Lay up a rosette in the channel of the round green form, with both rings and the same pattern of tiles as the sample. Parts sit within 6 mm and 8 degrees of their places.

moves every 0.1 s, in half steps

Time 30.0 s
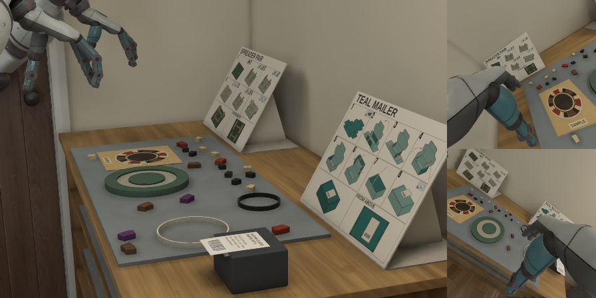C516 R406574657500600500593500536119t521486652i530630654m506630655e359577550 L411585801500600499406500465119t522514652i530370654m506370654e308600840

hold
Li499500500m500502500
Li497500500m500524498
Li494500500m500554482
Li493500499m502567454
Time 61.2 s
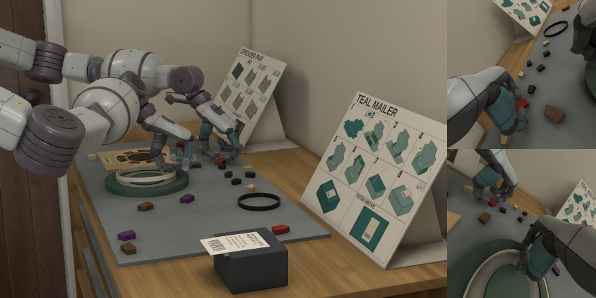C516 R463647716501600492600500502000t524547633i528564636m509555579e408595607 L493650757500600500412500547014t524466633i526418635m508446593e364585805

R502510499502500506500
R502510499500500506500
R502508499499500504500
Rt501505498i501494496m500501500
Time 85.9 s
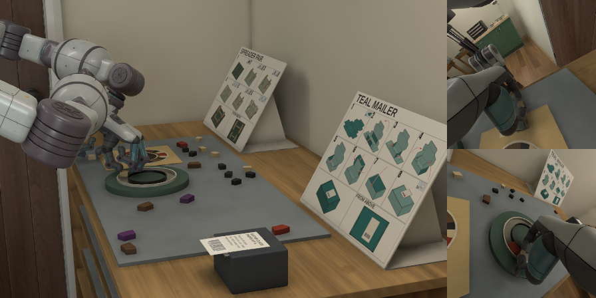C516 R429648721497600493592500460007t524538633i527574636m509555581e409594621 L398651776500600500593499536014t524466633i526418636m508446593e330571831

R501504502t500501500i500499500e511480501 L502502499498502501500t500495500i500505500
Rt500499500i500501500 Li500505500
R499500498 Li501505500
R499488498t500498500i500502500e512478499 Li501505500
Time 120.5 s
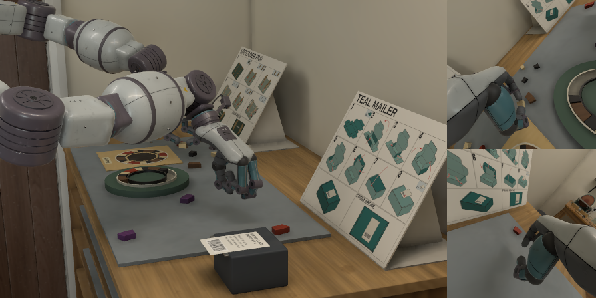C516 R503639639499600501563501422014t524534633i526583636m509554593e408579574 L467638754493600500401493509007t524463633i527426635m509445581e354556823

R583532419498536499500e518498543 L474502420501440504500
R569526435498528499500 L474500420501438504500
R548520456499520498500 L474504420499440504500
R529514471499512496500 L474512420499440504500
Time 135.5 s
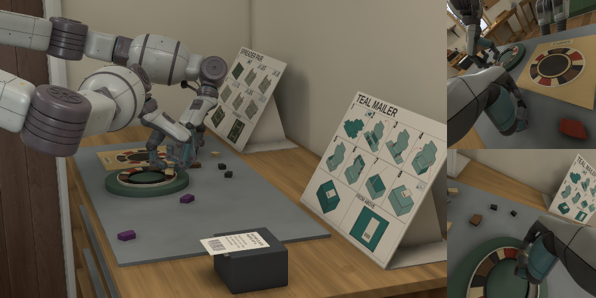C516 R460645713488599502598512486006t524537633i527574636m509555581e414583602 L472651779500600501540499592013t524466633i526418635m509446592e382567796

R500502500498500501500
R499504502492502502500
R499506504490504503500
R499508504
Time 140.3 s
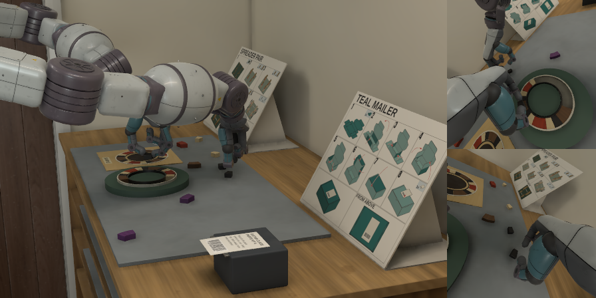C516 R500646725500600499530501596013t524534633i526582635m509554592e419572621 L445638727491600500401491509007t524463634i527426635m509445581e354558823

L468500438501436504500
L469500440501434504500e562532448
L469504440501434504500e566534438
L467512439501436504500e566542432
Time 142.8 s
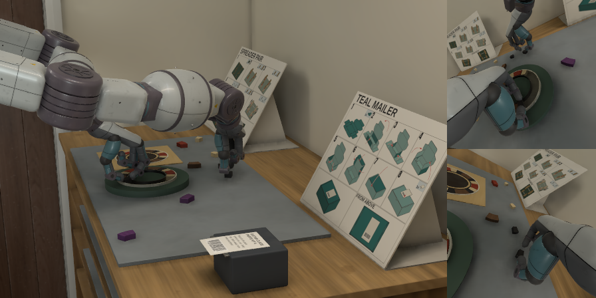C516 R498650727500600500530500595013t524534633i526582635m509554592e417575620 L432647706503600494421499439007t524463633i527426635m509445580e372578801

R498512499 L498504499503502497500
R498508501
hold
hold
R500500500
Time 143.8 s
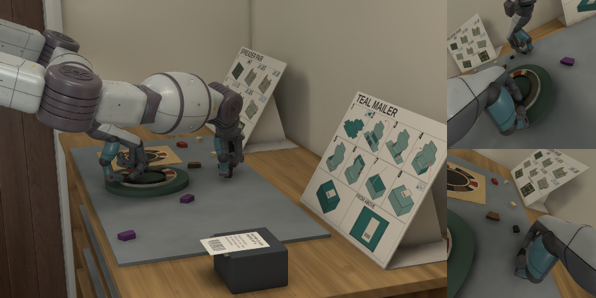C516 R497652727500600500532500595008t524538633i526578635m509554592e417576620 L432648706504600495420500440008t524463633i527426635m509445580e372578801

Ri500495500 L500496500t500502500i500498500
Rt500502500i500495500 L500482500t500502500i500498500
Rt500498500i500499500 L502466508t500505500i499494500m500500502
Rt501500498i501498498m500500499 L508454523500496500500t500503500i499493500m500501506
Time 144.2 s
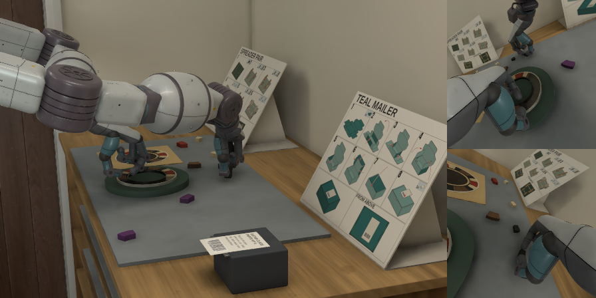C516 R497652727500600500532500595006t524538634i527575636m509554592e417576620 L433643707504600495420500440013t524466633i526422635m509445581e372577802

Rt501502498m500499496 L518454549500494500500t500501500m500501509e486466531
R500500500t501504499i501496499 L530470585502490501500m500501509e469462546
R500494500t500504499m500500496 L540486614502486501500e455464556
R501476502m500500496e506482492 L543496627501484502500m500500503e447470556
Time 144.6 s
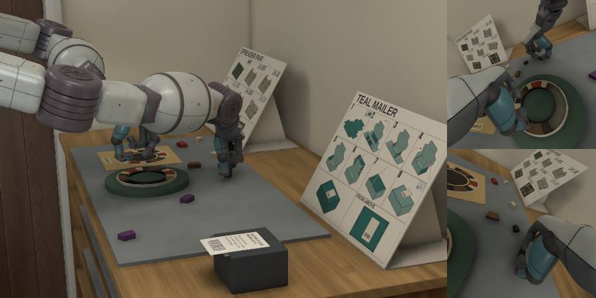C516 R498651727500600500532500595006t524537633i527574636m509554588e417576620 L439638724504600496425500433014t524466633i526417635m509446591e367570810

R496462499500496500500m500500496e509476487 L543500627501484502500m500500502e448472552
R491448496500490500500i500496498m500500496e508472483 L543498627502484499500e450474545
R478450489498478501500m500500496 L543498625502484499500e454476537
R462462481496460501500 L543502625502484501500e459480532
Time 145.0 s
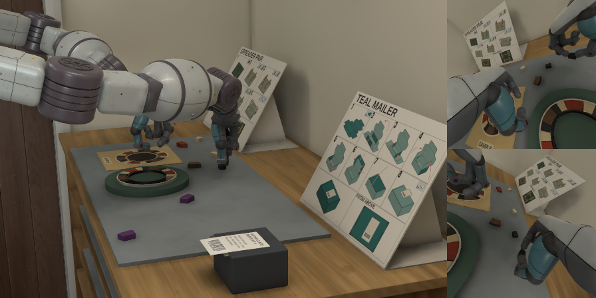C516 R495642725501600499522501598006t524537633i527574636m509554583e419571616 L448638750503600497433500426014t524466633i526417635m509446593e357565819

R450474478494446502500m500501498 L545502625502484501500e466480526
R446488477494440502500 L545500627502484501500e469482523
R444498476494440502500 L545500627502484499500e474484520
R441504475494440502500 L543500627502484499500e480488516
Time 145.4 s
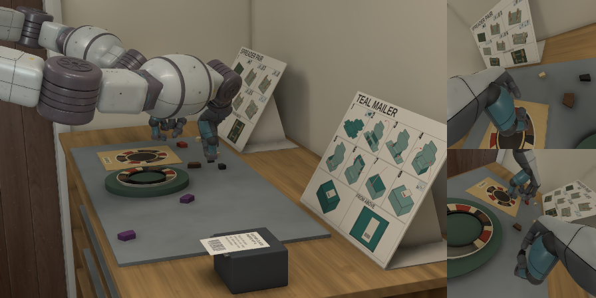C516 R484640721502600497482504598007t524537633i527574636m509555581e419571614 L457638775502600498442499419014t524466633i526417635m509446593e350561824

R441502475494440502500 L545498625502484499500e485488512
R444500476494440502500 L545496625502484499500e489490507
R444502476492440500500 L543502625502484501500e497494503
R442502477494440500500 L543514625502484501500e503500497
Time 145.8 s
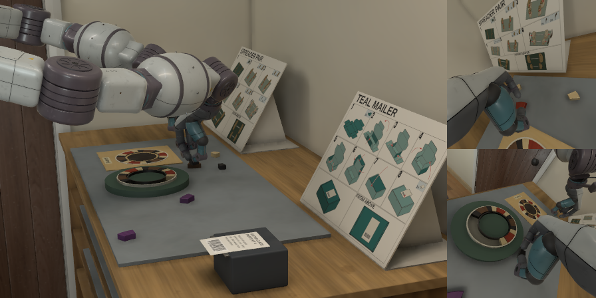C516 R473639716506600495444508582007t524537633i527574636m509555581e419570614 L465638800500600499451499413014t524466633i526417635m509446593e348559826

R441504475494440500500 L541526617502486501500e511506493
R443506474494440500500 L535528598502488499500e514508490
R446510476493442498500 L528526573502492499500e514508490
R453520480496452499500 L518520549502494499500
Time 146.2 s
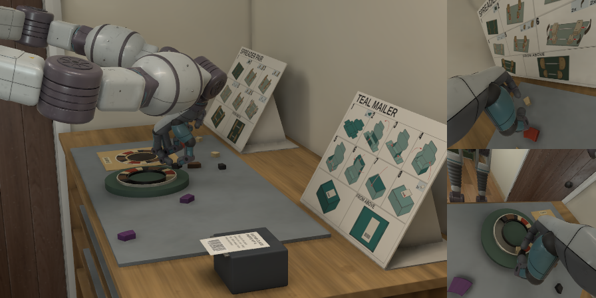C516 R462641711510599495417512554007t524537633i527574636m509555581e419570613 L472643819499600499458499409014t524466633i526417635m509446593e351560824

R463524485498464499500 L510514528
R475522490498476501500 L505506509501498498500
R486512494498484501500
R495506497
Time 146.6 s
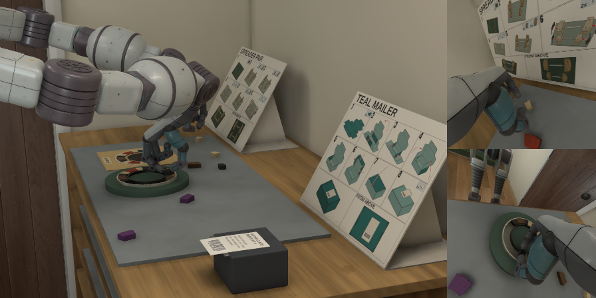C516 R457644709511599496409512540007t524537633i527574636m509555581e419571613 L473644821500600500459500409014t524466633i526417635m509446593e352561823

hold
hold
hold
hold
R502502499498504499500 L502504499
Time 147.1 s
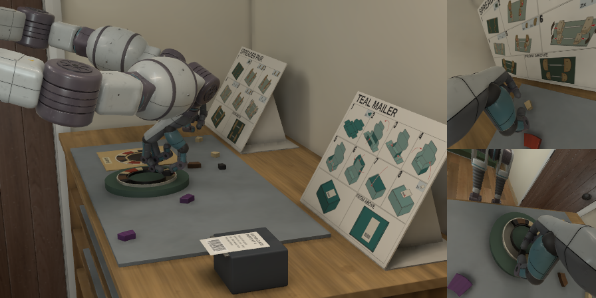C516 R457644709511599496409512540007t524537633i527574636m509555581e419572614 L473644821500600500459500409014t524466633i526417635m509446593e352561823

R504502499498506499500 L504508499
R504506501 L506510498
R502510501500502500500 L506510500
R499510502 L506510500500498500500
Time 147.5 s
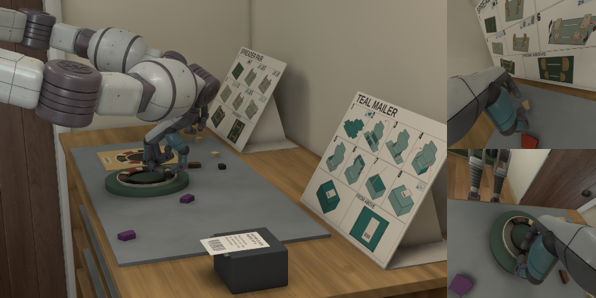C516 R458646709511599494410513542007t524537633i527574636m509555581e418572614 L474646821500600500459500409014t524466633i526417635m509446593e353562822

R496506501500498500500 L506510500
R499504502501496504500 L506508498
R503506503503494512500 L504510499
R505506503506492515500 L504512499
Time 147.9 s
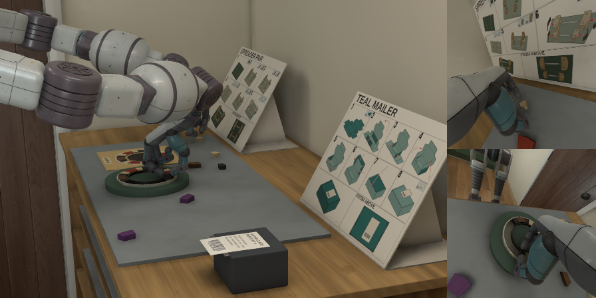C516 R458647710507600496409508540007t524537633i527574636m509555581e418573616 L475648821500600500460500408014t524466633i526417635m509446593e354563821

R507506502506492515500 L504512501
R504506501503494512500 L504512501
R502504501502498506500 L504510499
R500502500501500502500 L502508499
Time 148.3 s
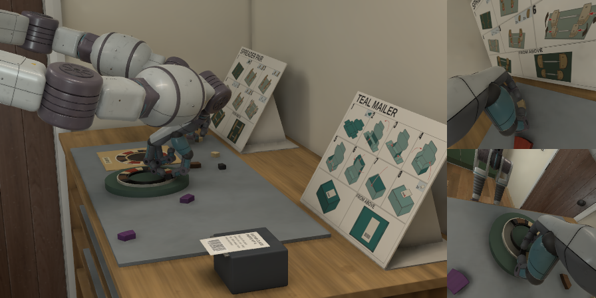C516 R458647710501600499407501537007t524537633i527575636m509555581e418575620 L476651821500600500460500408014t524466633i526417635m509446593e355564820

hold
hold
R500502500
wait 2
Rm500500499 L500502500502498501500i500501500
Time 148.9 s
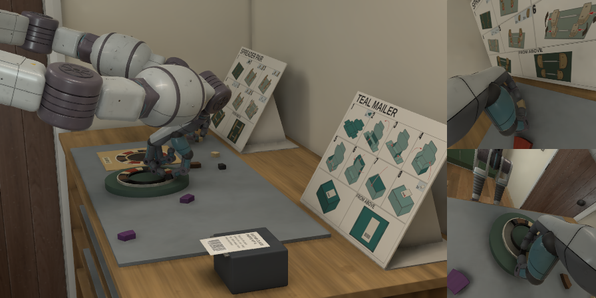C516 R458647710500600499407501537007t524537633i527575636m509555581e417575620 L476651821500600500460500408014t524466633i526417635m509446593e355565820

R500504500t500502500i500498499 Lt500496500i500504500
Rt500499500i500501500m500500501 L501502498500498500500t501495500i501505500
R500500500m500500501 Li501505500
R500484500t500499500i500501500 Li500505500
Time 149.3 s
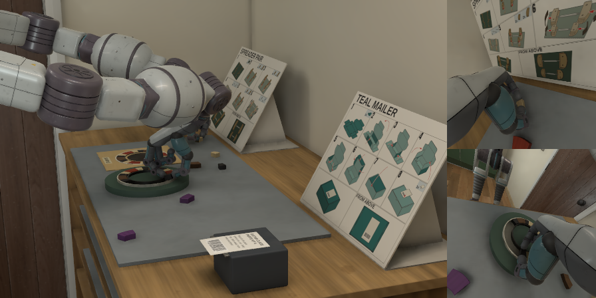C516 R458648710500600499407501537008t524537633i526575636m509555582e417575620 L476651821500600500461500408008t524462633i526422635m509446593e356565820

R501462498t500498500i500502500e508478490 Lt500499500i500505500
R506434486t500496500i499506500m500499505e512464476 Lt500499500i501505500
R514418467i499506499m500500507e513458463 Lt500501499i500501499m500500499
R529432432t500499500m500500508e510466445 Lt500499498i500502498m500500496
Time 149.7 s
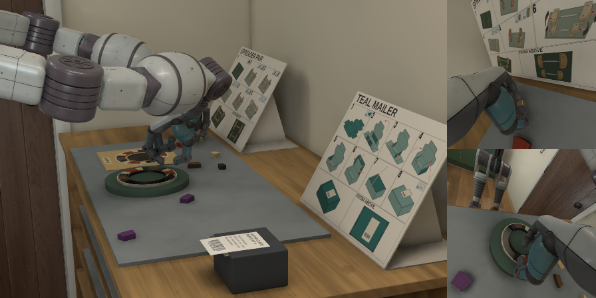C516 R459636707501600499407501537013t524533633i526580636m509554586e419569616 L476651821500600500461500408006t524462634i527425636m509446593e356565820

R542460403m500500506e503478435 L500498500
R550480387501500502500m500500504e500486432 L500484500t500495499i500504499m500500496
R550482387502500501500e497484435 L501466498m500500496
R550484387e496484441 L497450488500508500500i501504499m500500496
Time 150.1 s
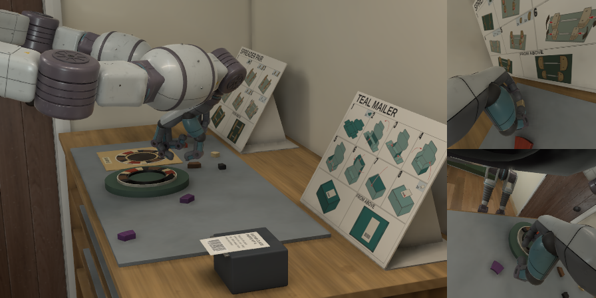C516 R468630687500600500407500537014t524534633i526582635m509554592e420565602 L476648821500600500461500408006t524462633i527425636m509446588e355564821

R547490392m500500501e494486450 L491448475501520502500m500500496
R539490406e497488459 L483452453499538502500m500500496
R533482424e499484467 L478456436497554503500
R524480450e499484480 L475470426496562501500t501496498m500499497
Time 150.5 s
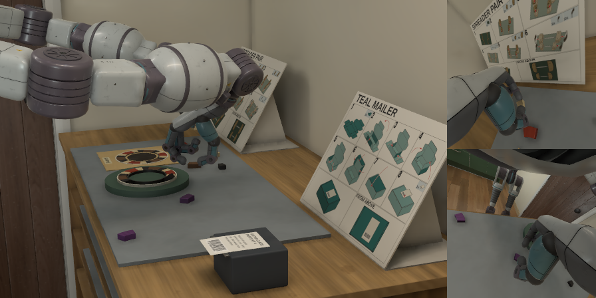C516 R477627667500600500407500537014t524534633i526582635m509554593e419562593 L473638812499600500441500419006t524462634i527425636m509446583e349559826

R512488470 L472490423497564503500
R505496486 L472500421497564503500e462486521
L474504420497566503500e467486517
R502500499500500500500 L476502421497566503500e473488516
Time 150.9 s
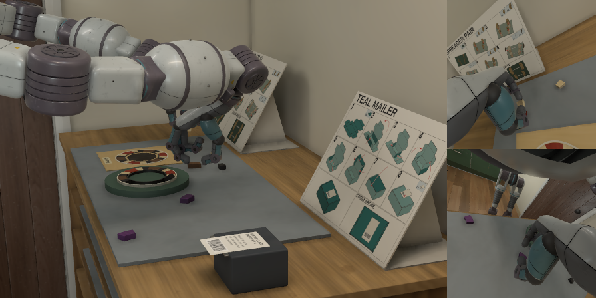C516 R478626663500600500407500537014t524534633i526582635m509554593e419561592 L468637797497600500412498453007t524462633i527425636m509445581e341556830

L476500421497564503500e478490512
L474502420497564503500e484492509
L474500420497564503500
L474500422497564503500
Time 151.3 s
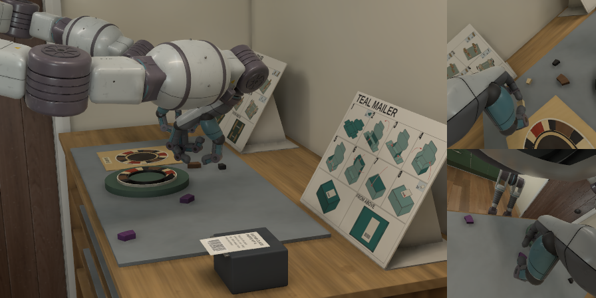C516 R479625663500600500407500537014t524534633i526582635m509554593e419561591 L463636781496600502400496495007t524462633i527425636m509445581e338554831

L474504420497564505500
L474504420497564505500
L476500420497564503500
L474500420499566502500e522496490
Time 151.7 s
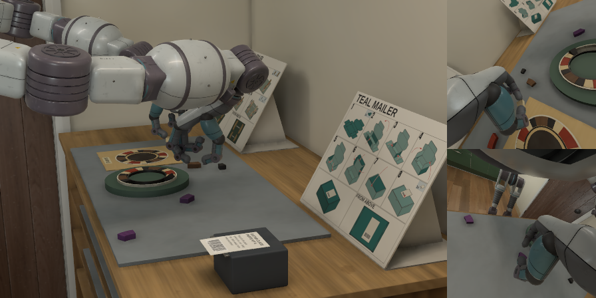C516 R478625663500600500407500537014t524534633i526582635m509554593e419561591 L457637766495600503408494538007t524462633i527425636m509445581e340554831

L474500420499566502500
L474500420499564504500
L474504420499564504500
L475504418499564504500
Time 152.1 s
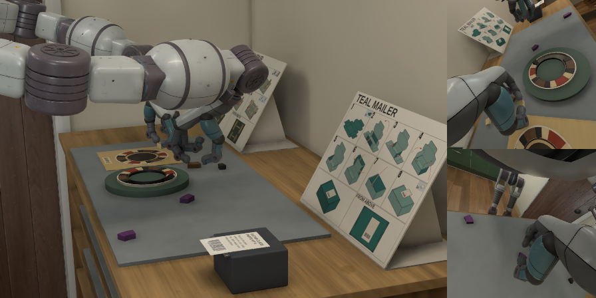C516 R478625663500600500407500537014t524534633i526582635m509554593e419561592 L452637750496600506433492574007t524462633i527425636m509445581e346555828

L476500420501564504500
R500500500 L473500418501564504500e556510468
L473502418501566504500e558510463
L474502420501566504500e559512459
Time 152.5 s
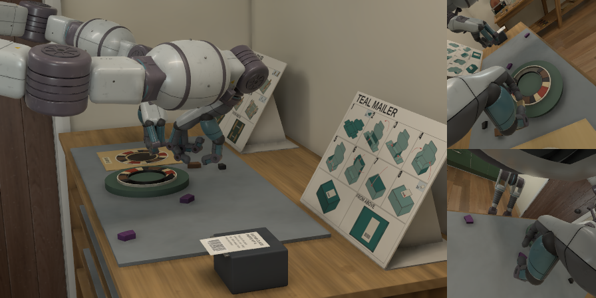C516 R478626663500600500407500537014t524534633i526582635m509554593e419561591 L446637734498600509472491595007t524462633i527425636m509445581e356557822

L474500420501564502500e560514454
L474500420502564501500e561512452
L471506419502564501500e564514447
L474512420502564501500e565516441
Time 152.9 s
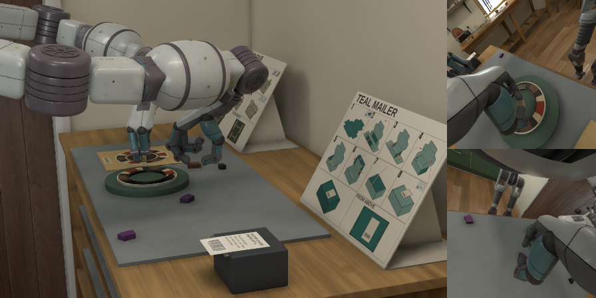C516 R478626663500600500407500537014t524534633i526582635m509554593e419561592 L441637719502599511516489598007t524462633i527425636m509445581e368560813

L474522422502562501500e564520437
L476530434502554501500e554522441
L481530447502542501500e543518451
L489520466500528500500e528510465
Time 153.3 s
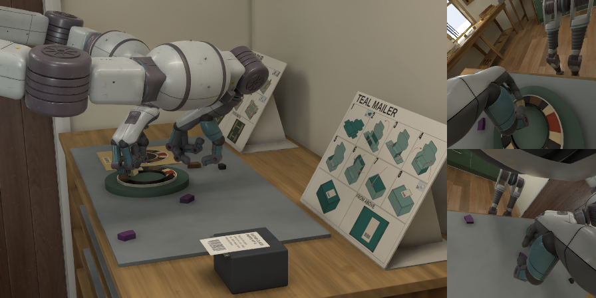C516 R478626663500600500407500537014t524534633i526582635m509554593e419561591 L436642705506599511551488585007t524462633i527425636m509445581e378564802

L492514479500518500500e518506476
L495508491e509506489
hold
L500498500500500500500
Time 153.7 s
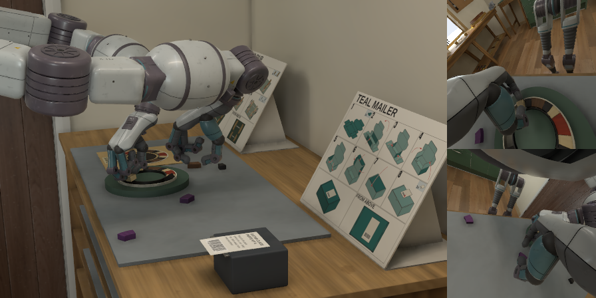C516 R478626663500600500407500537014t524534633i526582635m509554593e419561591 L435644702507599510558488581007t524462633i527425636m509445581e380565799

L500500500
hold
hold
Lt502496499i500504498
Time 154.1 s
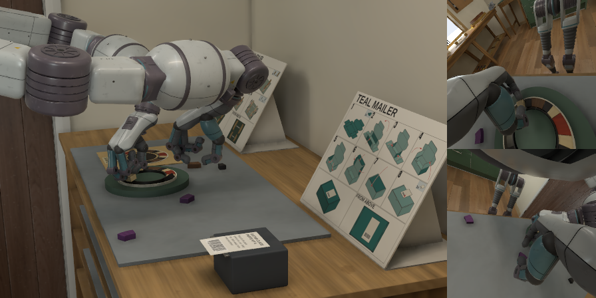C516 R478626663500600500407500537014t524534633i526582635m509554593e419561591 L435644702507599510558488581007t524462633i527425636m509445581e380565799

L499500498504498505500
L496502495507496509500
L498502494507498509500
L499504498
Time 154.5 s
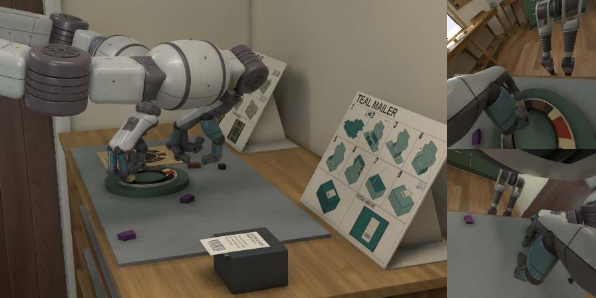C516 R478625663500600500407500537014t524534633i526582635m509554593e419561591 L435644701503599513557488581007t526462634i527426636m509445581e382565796

L500506500
L498510501
L498508499
L498506499
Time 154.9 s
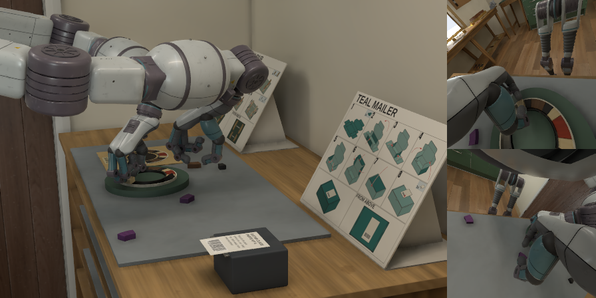C516 R478625663500600500407500537014t524534633i526582635m509554593e419561591 L435646702502599514557488581007t526462634i527426636m509445581e382565796

L499504498495500504500
L502506501489500507500
L503506503486500510500
L501506504486500510500
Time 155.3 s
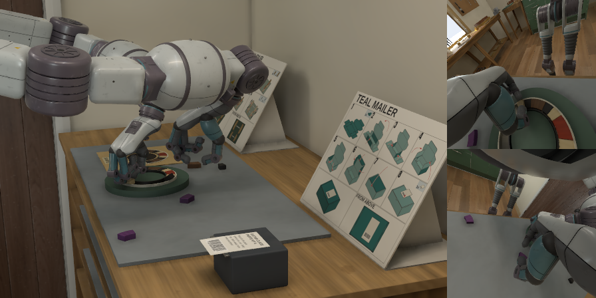C516 R478626663500600500407500537014t524534633i526582635m509554593e419561591 L435647701498600508558495581007t526463634i527426636m509445581e382568796

L503504503
L502502501497500503500
hold
hold
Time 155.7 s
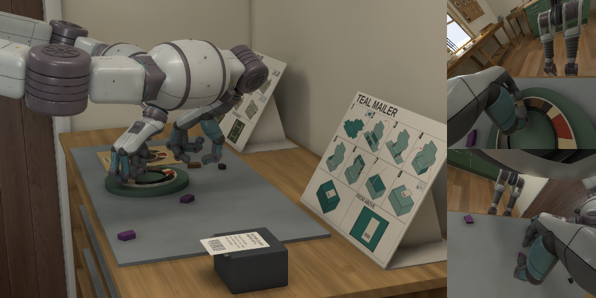C516 R478625663500600500407500537014t524534633i526582635m509554593e419561591 L435647701495600504558500582007t526462634i527426636m509445581e381569796

hold
L498502501t499498499i500502499
Lt500499500i500501500
L500502500t500501500i500499500
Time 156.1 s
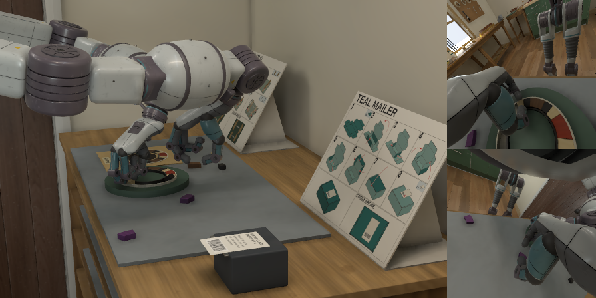C516 R478625663500600500407500537014t524534633i526582635m509554593e419561591 L435647701495600504558500582007t525463634i527426636m509445581e381570796

L500500500
L500490500t501502500i500498500
L503474503t500502500
L512460513499494498500t500505500i499494500m500501504e497476513
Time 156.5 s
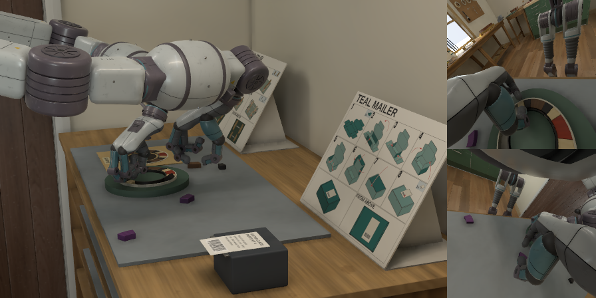C516 R478626663500600500407500537014t524534633i526582635m509554593e419561591 L435645702495600504558500582009t526464634i527424636m509445581e381569796

L527458530499488498500t499503500i499494500m500501507e491472521
L551472558498476499500m500500508e483480528
L572490582498466499500t499499500m500500507e477490529
L585500597497460497500m500500505e474494528
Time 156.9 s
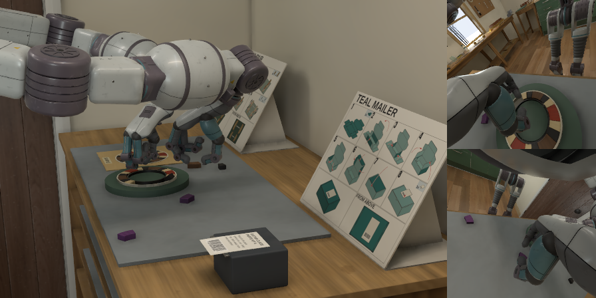C516 R478625663500600500407500537014t524534633i526582635m509554593e419561591 L444639711495600502545500589014t525467634i526418636m509446589e378565801

L587500598499460496500e478494525
L585500597499460496500m500500502e483496519
L585502597501460496500e487498514
L587506596500460494500e492498508
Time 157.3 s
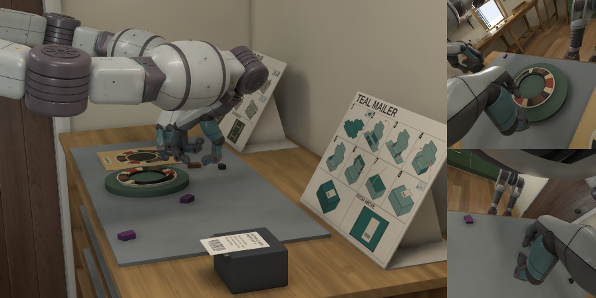C516 R478626663500600500407500537014t524534633i526582635m509554593e419561591 L461640731496600500519501598013t525466634i526418636m509446593e375564805

L586510593500460494500e496500501
L572522582501466496500e501506498
L557524565501472496500e503510495
L539522543501482496500
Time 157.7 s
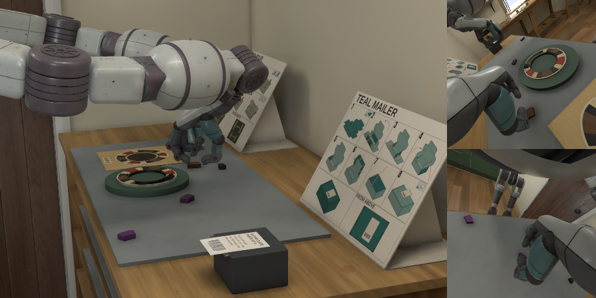C516 R478626663500600500407500537014t524534633i526582635m509554593e419561591 L476643748499600499495501600013t525466634i526418636m509446593e375565804

L526514526501488498500
hold
hold
L500500500501500498500
